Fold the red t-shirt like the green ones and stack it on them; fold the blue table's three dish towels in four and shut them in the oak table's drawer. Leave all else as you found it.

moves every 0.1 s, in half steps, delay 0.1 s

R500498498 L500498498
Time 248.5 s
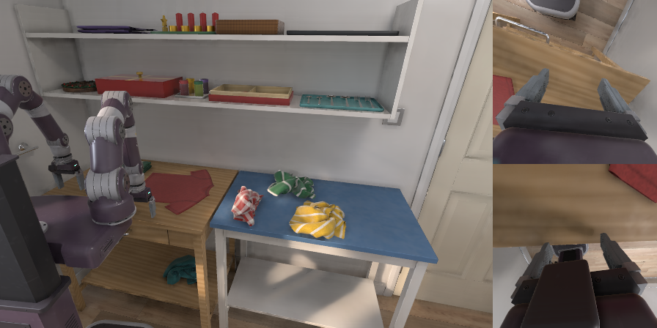C525 R386679499500600499600500490094e387553487 L302657521500600500400500510094e301540486

R508476497500502500500
R517442495500506500500
R527420493502508500500
R533416492502508500500
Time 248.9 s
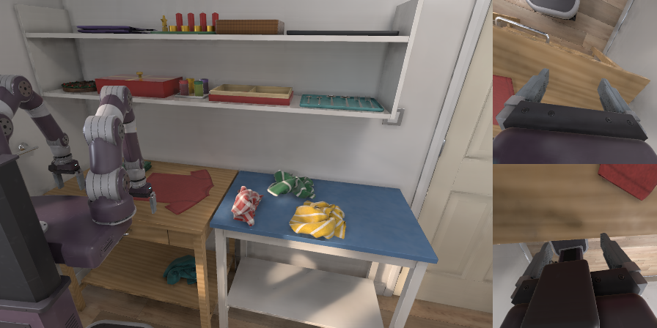C525 R388671498500600499599500487094e389548483 L302657521500600500400500510094e301540486

R535422492500508500500
R537426492498508500500
R541428491500506500500
R545432490500506498500
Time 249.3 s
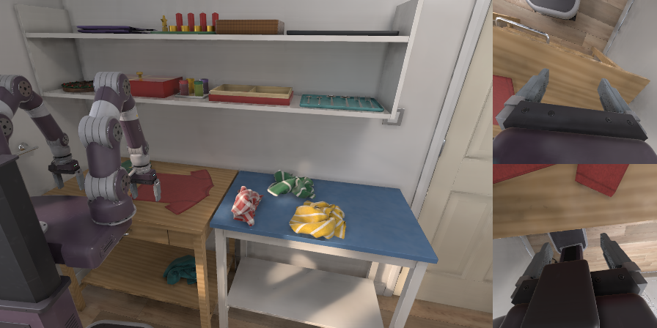C525 R394656497499600500598501482094e395535469 L302657521500600500400500510094e301540486

R549434488498506498500
R553436487498506498500
R556438486500506498500
R558442486500506498500
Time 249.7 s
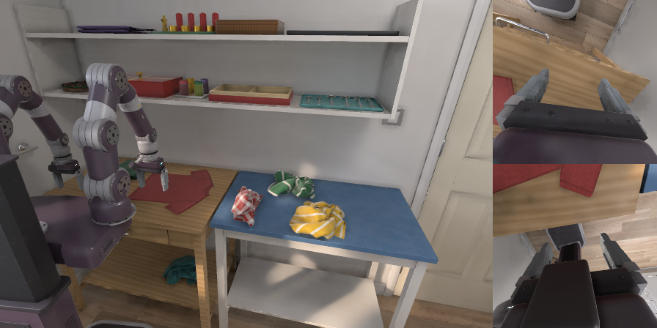C525 R405642495499600500598501478094e398528455 L302657521500600500400500510094e301540486

R562446483498506498500
R566448483498506498500
R551462487
R525482494
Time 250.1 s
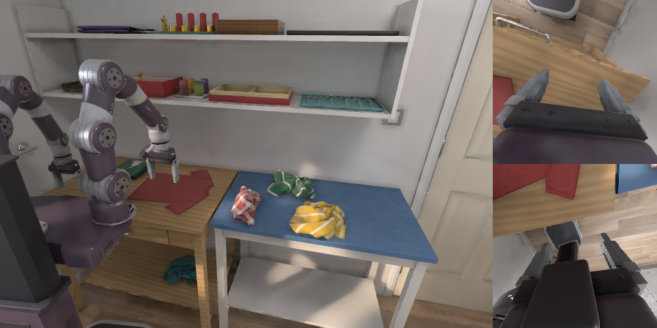C525 R419629492499600501596501473094e400525445 L302657521500600500400500510094e301540486

R506496497
hold
hold
hold
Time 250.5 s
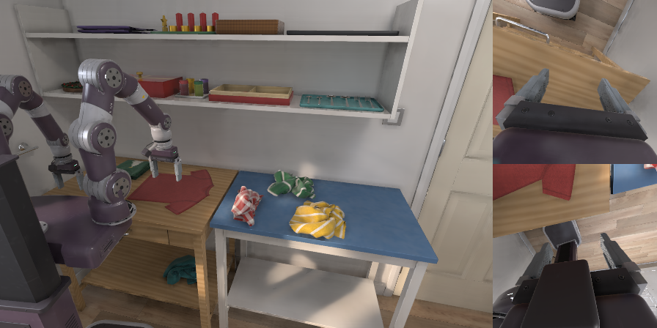C525 R421629492500600500596500473094e400524444 L302657521500600500400500510094e301540486

hold
R500496498
hold
R500498498
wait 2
B501500500
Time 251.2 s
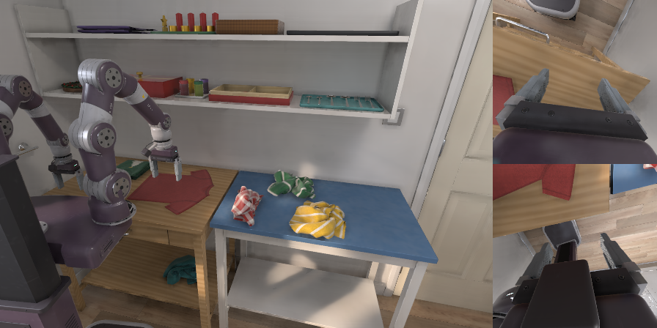C525 R421628492500600500596500473094e400524444 L302657521500600500400500510094e301540486

B510500500
B525500500
B540500500
B549500499
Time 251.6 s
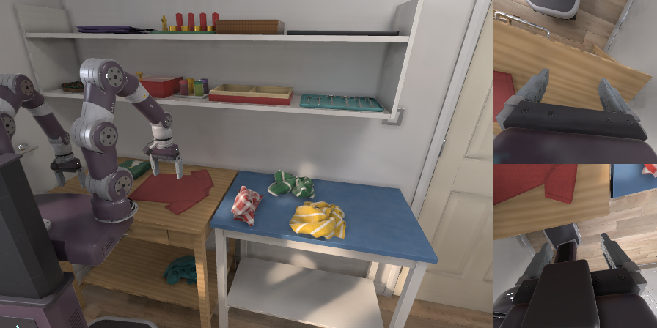C525 R421628497500600501596500473094e400524449 L302656526500600501400500510094e301540491

B553500499
B548500500
B538500500
B523500500
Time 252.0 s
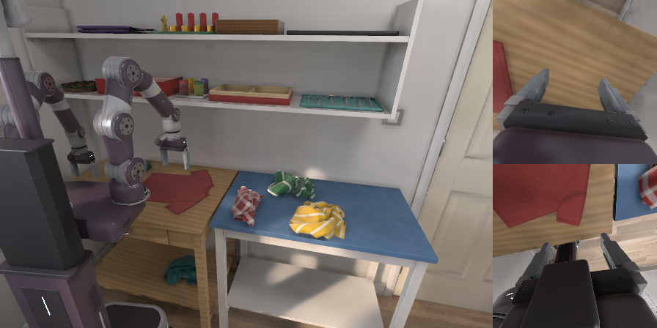C525 R424629519500600499596500473094e403524470 L305657548500600500401500510094e304540512

hold
hold
hold
hold
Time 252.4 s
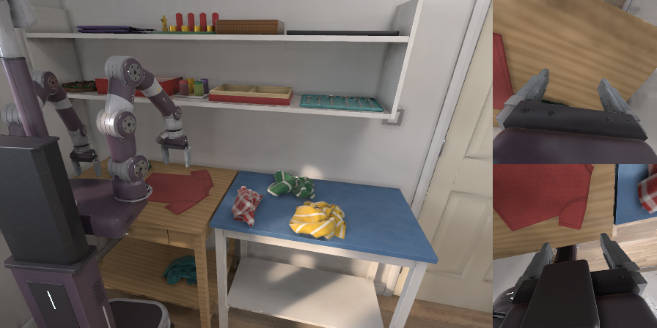C525 R424628523500600500596500473094e403524475 L305657552500600501401500510094e304539518

R501502506
hold
hold
hold
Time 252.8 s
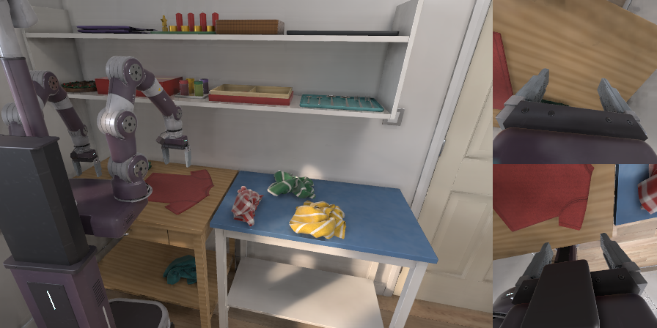C525 R424629524500600500596500473094e403524476 L305657553500600500401500510094e304540518

hold
hold
R497500496500492500497 L522500496500516500497
R497502492500486500494 L543498491500532500493
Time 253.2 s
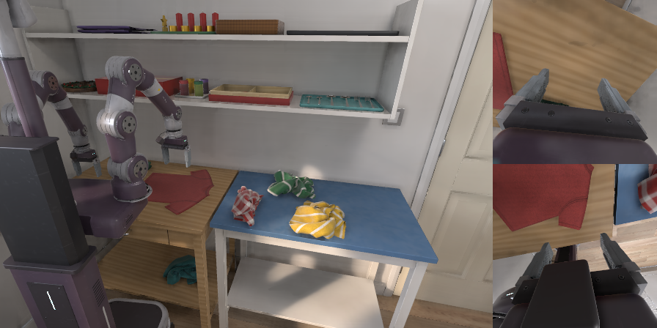C525 R424628523500600500597500474094e403524476 L305657553500600500401500511094e304540518

R496504490500484500500 L553498489500538500500
R496504490500482500497 L551500489500538500497
R496506490500482500500 L549500489500538500500
R497508492500482500496 L547500490500536498497
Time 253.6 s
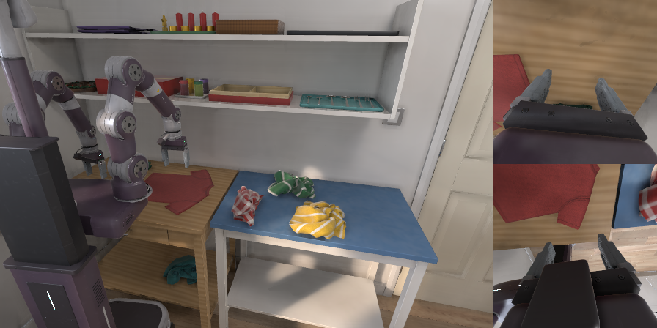C525 R423629522500600500599500487085e403524475 L316657551500600500408499538084e310540517

R497510492500482500500 L545500490500536498500
R497510492500482500497 L545502490500538498497
R497512492500484500500 L543502491500538498500
R495512493500484500497 L541502491500536500496
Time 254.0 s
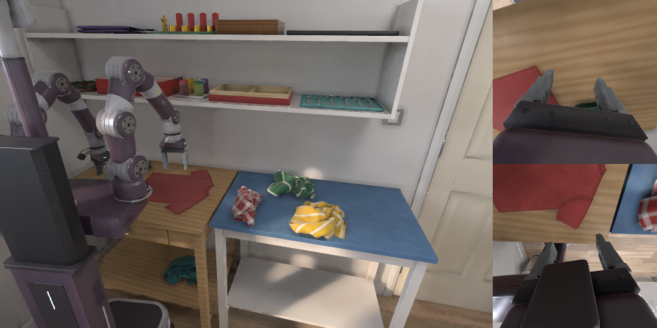C525 R423632521500600500600500499078e403524476 L325657550500600500420500560078e316540517

R495514493500482500500 L541502491500538500500
R497514492502482500497 L539502491500538498497
R497516492502482500500 L537502492500536498500
R497516494500482500497 L535504492500536498497
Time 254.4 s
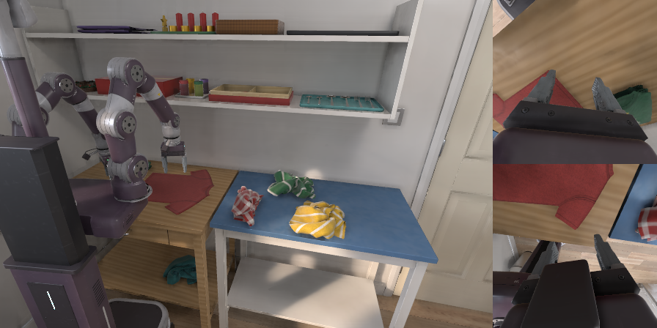C525 R422635519500600500599500513072e404525477 L335658548500600500443500582071e321541516

R497518492500484500500 L533504492500538498500
R497520494500484500496 L531504493500538500496
R497520494500482500500 L531504493500536500500
R497520494500482498497 L531504493500536498497
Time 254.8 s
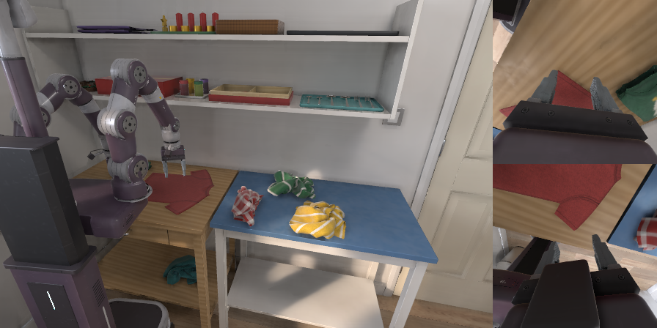C525 R422640518500600500597500526065e405526480 L342659546500600500468500595064e326542516

R497520494500482498500 L527506493500538498500
R495522495500482500497 L526506496502538500497
R497522494502484500500 L524506496502536500500
R497522496502484500497 L523506494500536498497
